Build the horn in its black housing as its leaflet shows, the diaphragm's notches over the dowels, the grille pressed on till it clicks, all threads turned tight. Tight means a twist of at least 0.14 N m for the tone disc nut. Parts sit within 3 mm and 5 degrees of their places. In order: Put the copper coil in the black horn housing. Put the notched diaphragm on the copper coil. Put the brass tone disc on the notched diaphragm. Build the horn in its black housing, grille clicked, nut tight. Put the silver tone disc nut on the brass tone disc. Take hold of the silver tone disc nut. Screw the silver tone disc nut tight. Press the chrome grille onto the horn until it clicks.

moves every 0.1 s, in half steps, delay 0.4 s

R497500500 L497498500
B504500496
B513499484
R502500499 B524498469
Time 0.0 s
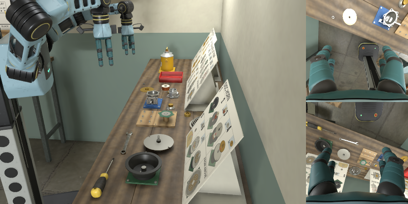C524 R452574520500600500478500598112t519434631i519566631m481566631r481434631e414527454 L463594638500600500522500402112t519566631i519434631m481434631r481566631e392551664

B534497457
B542496447
L505502496 B547495442
B548495441
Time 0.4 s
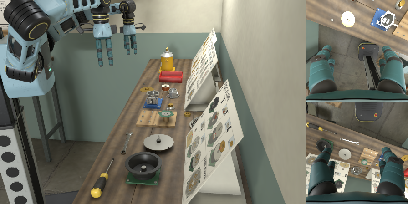C524 R453573518500600500481500598112t519434631i519566631m481566631r481434631e415527453 L469594636500600500519500402112t519566631i519434631m481434631r481566631e397551664

B544495444
B538496452
B529497464
B518498478
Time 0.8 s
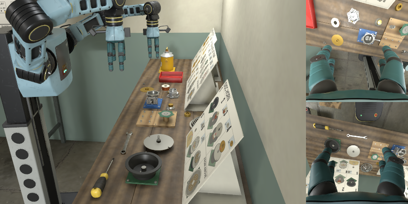C524 R468574504500600500498500600112t519434631i519566631m481566631r481434631e417527447 L502595617500600500503500400112t519566631i519434631m481434631r481566631e432551657

hold
hold
hold
hold
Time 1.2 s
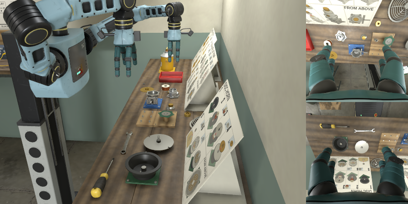C524 R476574490500600500511500599112t519434631i519566631m481566631r481434631e418527439 L525595597499600500489500401112t519566631i519434631m481434631r481566631e463551647

hold
hold
hold
hold
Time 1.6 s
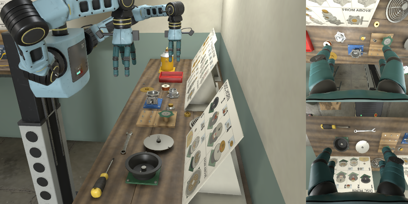C524 R475573490500600500511500599112t519434631i519566631m481566631r481434631e418527439 L524594597500600500489500401112t519566631i519434631m481434631r481566631e466551645

L490508520t500498500i500502500m500502500r500497500
L487520543t500488500i500512500m500512500r500488500
R500500500 L484538573t500488500i500512500m500512500r500488500
L478550598t500489500i500511500m500511500r500489500
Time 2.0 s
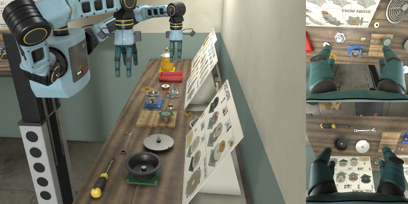C524 R476574489500600500511500599112t519434631i519566631m481566631r481434631e418527439 L526595597500600500489500401112t519566631i519434631m481434631r481566631e467551645

L471556616t500489500i500511500m500511500r500489500
L468560621t500489500i500511500m500511500r500489500
L469562623t500489500i500511500m500511500r500489500
L469564623t500491500i500511500m500511500r500489500
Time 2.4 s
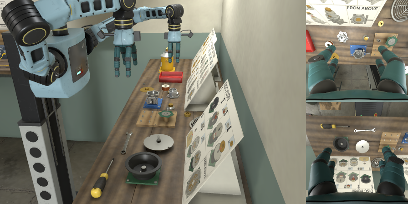C524 R476574489500600500511500599112t519434631i519566631m481566631r481434631e418527439 L524598604500600500489500401094t519555631i519444631m481444631r481555631e464553649

L469566620t500496500i500504500m500504500r500496500
L469572617t500497500i500504500m500504500r500496500
L472582608t500496499i500506499m500506499r500494499
L475592595t500482497i500526495m500526495r500474495
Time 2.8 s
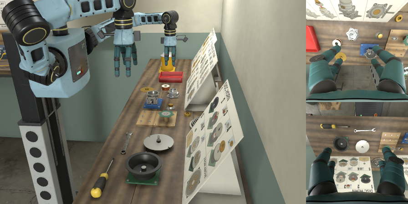C524 R476574490500600500511500599112t519434631i519566631m481566631r481434631e418527439 L519608624500600499489499401069t519542631i519457631m481457631r481543631e454560660

L483596566502500499500t500493499i500511499m500511499r500489499
L488592540t500505501i500495501m500495501r500505501
L492574516i500487502m500487502r500513502
L495554504i500490501m500490501
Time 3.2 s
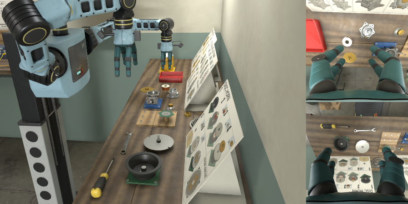C524 R476574490500600500511500599112t519434631i519566631m481566631r481434631e419527439 L515620642500600499489499401056t519536631i519464631m481464631r481536631e444567667

L496532501t500502500
hold
L497504500
hold
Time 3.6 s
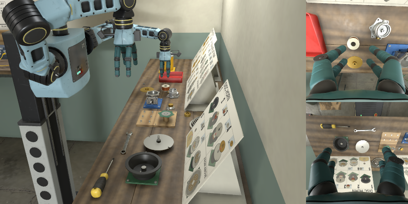C524 R476574490500600500511500599112t519434631i519566631m481566631r481434631e419527439 L514634649500600500489500401054t519536631i519466631m481466631r481534631e440571669

hold
hold
hold
L498496497
hold
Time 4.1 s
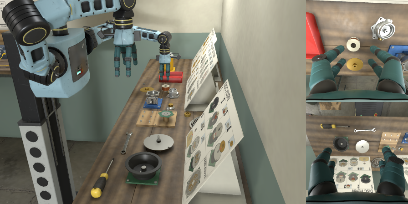C524 R476574489500600500511500599112t519434631i519566631m481566631r481434631e419527439 L514637649500600500489500401057t519537631i519463631m481463631r481537631e440571669

L498496497
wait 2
L499514506
L500532513
L501556517e509502495
L501570517e514504495
L500574513e518506494
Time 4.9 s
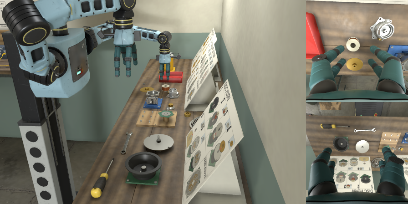C524 R476574489500600500511500599112t519434631i519566631m481566631r481434631e419527439 L514637649500600500489500401057t519537631i519463631m481463631r481537631e440571669

L498568507e518508494
L498552501e515508496
L497536500e508506497
Le506504498
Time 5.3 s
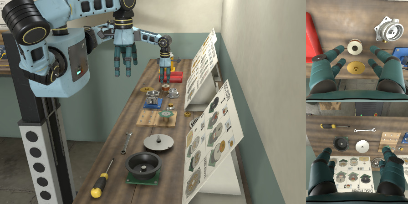C524 R476574490500600500511500599112t519434631i519566631m481566631r481434631e419526439 L514644651500600500489500401057t519537631i519463631m481463631r481537631e441572668

L497508500
hold
hold
hold
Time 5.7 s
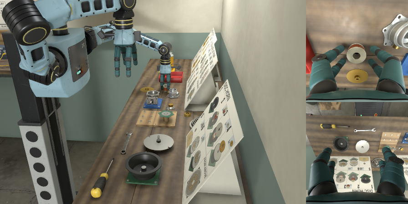C524 R476574489500600500511500599112t519434631i519566631m481566631r481434631e419527439 L514654652500600500489500401057t519537631i519463631m481463631r481537631e444573667

Lt500495500i500505500m500505500r500495500
hold
Lt500495500i500505500m500505500r500495500
Lt500495500i500505500m500505500r500495500
Lt500495500i500505500m500505500r500495500
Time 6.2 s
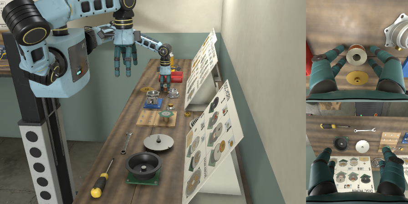C524 R476574490500600500511500599112t519434631i519566631m481566631r481434631e419527439 L514655652500600500489500401057t519537631i519463631m481463631r481537631e444573667

Lt500495500i500505500m500505500r500495500
Lt500495500i500506500m500506500r500494500
Lt500494500i500506500m500506500r500494500
Lt500494500i500506500m500506500r500494500
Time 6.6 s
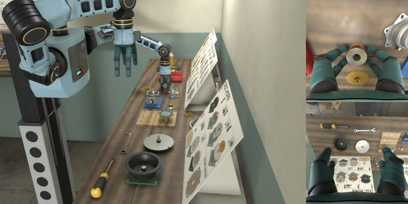C524 R476574490500600500511500599112t519434631i519566631m481566631r481434631e419527439 L514655652500600500489500401046t519531631i519469631m481469631r481531631e444573667

Lt500494500i500501500m500506500r500497500
Lt500497499i500506498m500506498r500494498
Lt500491497i500516495m500515495r500484495
Lt500486494i500525490m500524490r500476490
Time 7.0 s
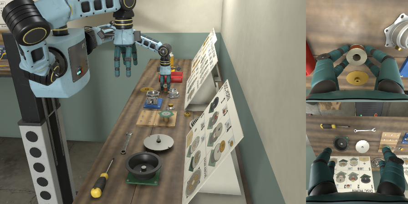C524 R476574490500600500511500599112t519434631i519566631m481566631r481434631e419527439 L514655652500600500489500401034t519524631i519475631m481475631r481525632e444573667

Lt500484494i500525490m500525490r500475490
R496500495 L499496498
R494500479 L499484498t499486495
R491500459 L499466498
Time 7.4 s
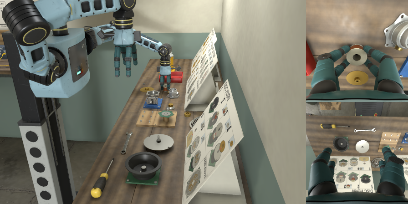C524 R476574489500600500511500599112t519434631i519566631m481566631r481434631e419527439 L514655652500600500489500401029t519521631i519477631m481477631r481523631e444573667

R488498429 L498440497
R484498404 L496416495
R483498387e462558448 L493392488
R482500382e464564450 L492376476
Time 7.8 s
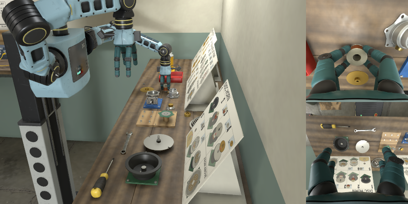C524 R476574489500600500511500599112t519434631i519566631m481566631r481434631e418527438 L514655652500600500489500401026t519520630i519478631m481478631r481521631e444573667

R482500379e466566456 L484380449
R484500381e468564462 L477392422
R484500391 L469418395
R485500405 L464442379
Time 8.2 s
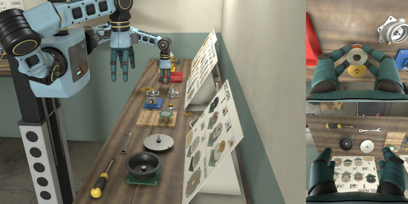C524 R474573476500600501511499599112t519434631i519566631m481566631r481434631e413533432 L514644652501600500489500401026t519520630i519478631m481478631r481521631e441572668

R488502429 L460462367
R491500449 L459474362e535474483
L458482361
L455486360
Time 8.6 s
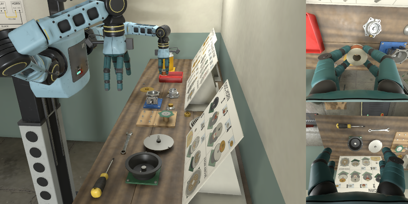C524 R472573458500600501511499599112t519434631i519566631m481566631r481434631e407544425 L511627641501600500489500401026t519520630i519478631m481478631r481521631e439570669

R496498495 L455486360
L455486357
L457486359
R497500500 L455488357
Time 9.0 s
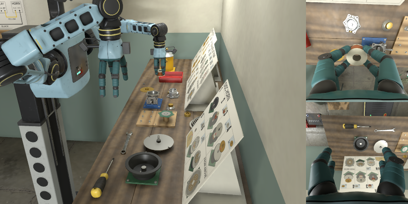C524 R471573448500600501511499599112t519434631i519566631m481566631r481434631e405549423 L506621620501600501489501401026t519520630i519478631m481478631r481521631e444566666

L455486357e577460423
L455486357
L457486359
L457486359
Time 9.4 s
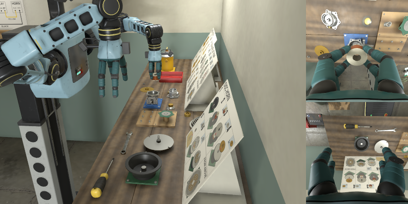C524 R470573447500600500511500599112t519434631i519566631m481566631r481434631e405549423 L499619598501600501489501401026t519520630i519478631m481478631r481521631e455561660

L457488359
L455488357
L455488357e546476373
L454486359e535476369
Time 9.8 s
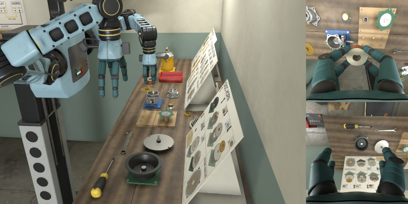C524 R470574447500600500511500599112t519434631i519566631m481566631r481434631e405549423 L493617575501600501489501401026t519520630i519478631m481478631r481521631e467555647

L454486359
L456486362
L459488375
L464490391
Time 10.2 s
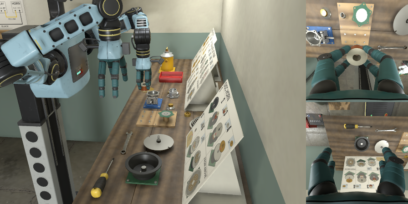C524 R470574447500600500511500599112t519434631i519566631m481566631r481434631e405549423 L487615553500600501489501401026t519520630i519478631m481478631r481521631e476551628

L472492418
L479494443
L487496467
Li501524491m501524490r501477491
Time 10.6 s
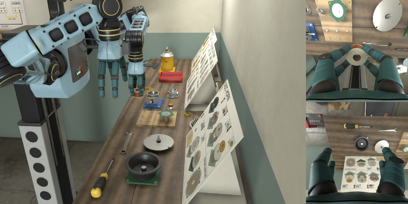C524 R470574447500600500511500599112t519434631i519566631m481566631r481434631e405549423 L480613531500600501489501401026t519520630i519478631m481478631r481521631e480549606

Li501524491m501524490r501477491
Li501524491m501524490r501477491
Li501523491m501524490r501477491
Li501523491m501524490r501477491
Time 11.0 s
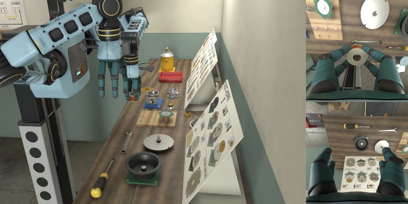C524 R470574447500600500511500599112t519434631i519566631m481566631r481434631e405549423 L477612520500600501489501401026t519520630i519478631m481478631r481521631e479549596

L497498502i501523491m501524490r501477491
Li501523491m501524490r501477491
L496498505i502523491m502524490r502477491
R496496505 L498498507i502523491m502524490r502477491
Li502523491m502524490r502477491
Li502523491m502524490r502477491
Li502523491m502524490r502477491
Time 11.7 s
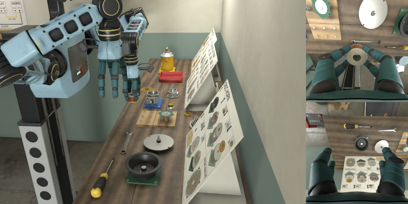C524 R470574447500600500511500599112t519434631i519566631m481566631r481434631e405549423 L476612519500600500489500401026t519520630i519478631m481478631r481521631e479549595

Li502523491m502524490r502477491
Li502523491m502524490r502477491
Li502523491m502524490r502477491
Li502523491m502524490r502477491 B500498500
Li502523491m502524490r502477491 B503492500
Li502523491m502524490r502477491 B506482500
Li502523491m502524490r502477491 B509472499
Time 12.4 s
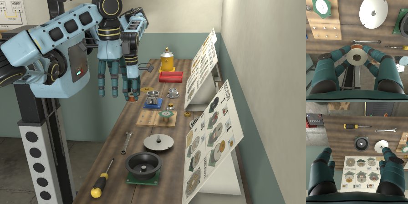C524 R470573447500600500511500599112t519434631i519566631m481566631r481434631e405549423 L476612519500600500489500401026t519520630i519478631m481478631r481521631e479549596

Li502523491m502524490r502477491 B512462499
Li502523491m502524490r502477491 B515454499
Li502523491m502524490r502477491 B517449499
Li502523491m502524490r502477491 B517446498
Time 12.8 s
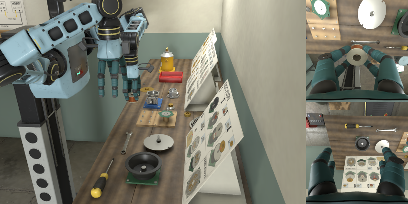C524 R471573445500600500511500599112t519434631i519566631m481566631r481434631e405549419 L477612517500600500489500401026t519520630i519478631m481478631r481521631e480549591

Li502523491m502524490r502477491 B517445499
Li502523491m502524490r502477491 B518446499
Li502523491m502524490r502477491 B517449499
Li502523491m502524490r502477491 B515454499
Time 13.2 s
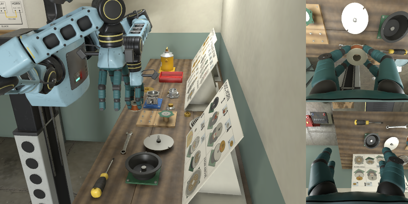C524 R475573423500600500512500599112t519434631i519566631m481566631r481434631e409549399 L481612495500600500488500401026t519520630i519478631m481478631r481521631e484549571

Li502523491m502524490r502477491 B513461499
Li502523491m502524490r502477491 B510469499
Li502523491m502524490r502477491 B506479499
Li502523491m502524490r502477491 B503490500
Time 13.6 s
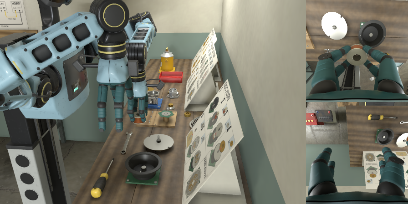C524 R479573398500600500512500599112t519434631i519566631m481566631r481434631e413549375 L486612470500600500488500401026t519520630i519478631m481478631r481521631e489549547

Li502523491m502524490r502477491
Li502523491m502524490r502477491
Li502523491m502524490r502477491
Li503523491m502524490r503477491
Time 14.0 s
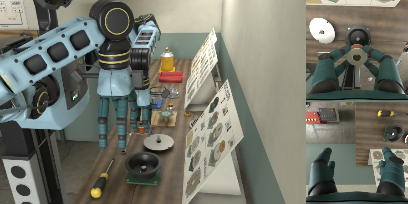C524 R482574383500600501512500599112t519434631i519566631m481566631r481434631e416549360 L489612455500600500488500401026t519520630i519478631m481478631r481521631e492549533

Li503523491m503524490r503477491
Li503523491m503524490r503477491
Lt498486495i503523491m503524490r503477491
Li503523491m503524490r503477491
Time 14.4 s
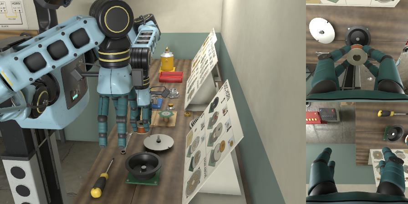C524 R482573384500600500512500599112t519434631i519566631m481566631r481434631e416549360 L489612456500600500488500401026t519520630i519478631m481478631r481521631e492549532

Li503523491m503524490r503477491
Li503523491m503524490r503477491
Li503523491m503524490r503477491
Li503523491m503524490r503477491
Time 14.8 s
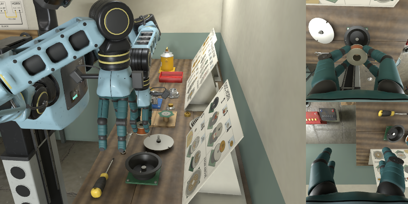C524 R482573383500600500512500599112t519434631i519566631m481566631r481434631e416549359 L489612455500600500488500401026t519520630i519478631m481478631r481521631e492549532

Li503523491m503524490r503477491
L498504504i503523491m503524490r503477491
L497520502i503523491m503524490r503477491
L497544502i503523491m503524490r503477491
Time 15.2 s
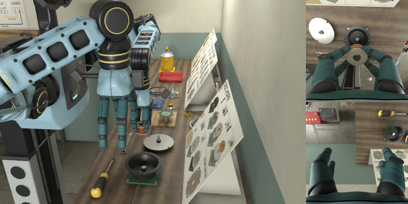C524 R482573383500600500512500599112t519434631i519566631m481566631r481434631e416549359 L489612455500600500488500401026t519520630i519478631m481478631r481521631e492549532

L496574501i503523491m503524490r503477491
L497598502i503523491m503524490r503477491
L496612501i503523491m503524490r503477491
L494614502i503523491m503524490r503477491
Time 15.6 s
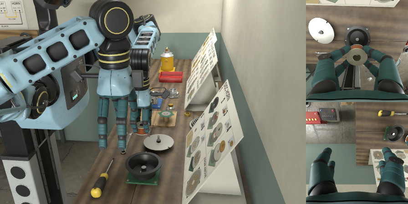C524 R482573383500600500512500599112t519434631i519566631m481566631r481434631e416549359 L489613455500600500488500401026t519520630i519478631m481478631r481521631e492549532

L494604502i503523491m503524490r503477491
L495588504i503523491m503524490r503477491
L495566504i503523491m503524490r503477491
L497544502i503523491m503524490r503477491
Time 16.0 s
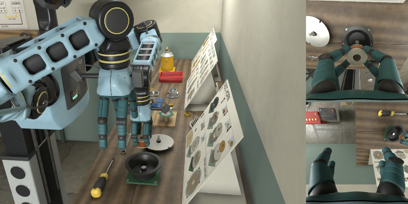C524 R482573383500600500512500599112t519434631i519566631m481566631r481434631e416549359 L489627455500600501488501401026t519520630i519478631m481478631r481521631e494555530

L497524502i503523491m503524490r503477491
Li503523491m503524490r503477491
Li503523491m503524490r503477491
Li503523491m503524490r503477491
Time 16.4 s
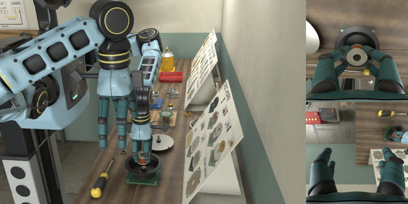C524 R482573383500600500512500599112t519434631i519566631m481566631r481434631e416549359 L488643455500600501488501401026t519520630i519478631m481478631r481521631e495563527

Li503523491m503524490r503477491
Li503523491m503524490r503477491
Li503523491m503524490r503477491
L500502500i503523491m503524490r503477491
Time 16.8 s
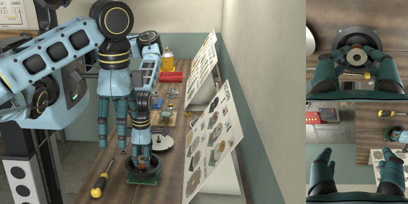C524 R482573383500600500512500599112t519434631i519566631m481566631r481434631e416549359 L488646455500600500488500401026t519520630i519478631m481478631r481521631e495564527

L501506502i503523491m503524490r503477491
L498510501i503523491m503524490r503477491
L498510501i503523491m503524490r503477491
L498510501i503523491m503524490r503477491
L498510501i503523491m503524490r503477491
L498510504i503523491m503524490r503477491
L498510504i503523491m503524490r503477491
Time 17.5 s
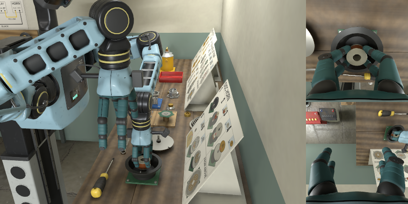C524 R482573383500600500512500599112t519434631i519566631m481566631r481434631e416549359 L488647455500600500488500401026t519520630i519478631m481478631r481521631e495565527

L498510504i503523491m503524490r503477491
L498512501i503523491m503524490r503477491
L498512501i503523491m503524490r503477491
L498510501i503523491m503524490r503477491
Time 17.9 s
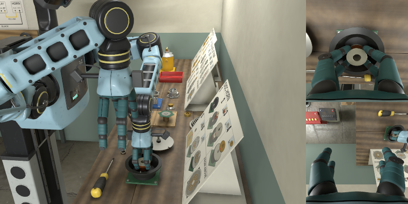C524 R482573383500600500512500599112t519434631i519566631m481566631r481434631e416549359 L488649455500600500488500401026t519520630i519478631m481478631r481521631e495566526

Li503523491m503524490r503477491
Li503523491m503524490r503477491
Li503523491m503524490r503477491
Li503523491m503524490r503477491
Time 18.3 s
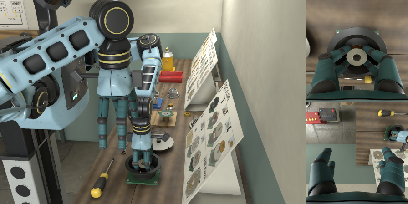C524 R482573383500600500512500599112t519434631i519566631m481566631r481434631e416549359 L488651455500600500488500401026t519520630i519478631m481478631r481521631e495567526

Li503523491m503524490r503477491
Li503523491m503524490r503477491
Lt499491497i502516495m502516494r502485495
Lt500498499i500504499m500504499r500496499
Lt500501500i500498500m500498500r500502500
Lt500503500i500497500m500497500r500503500
L498498501t500507500i500494500m500494500r500506500
Lt500508500i500493500m500493500r500507500
Li500494500m500494500r500506500
L498498504i500498500m500498500r500503500
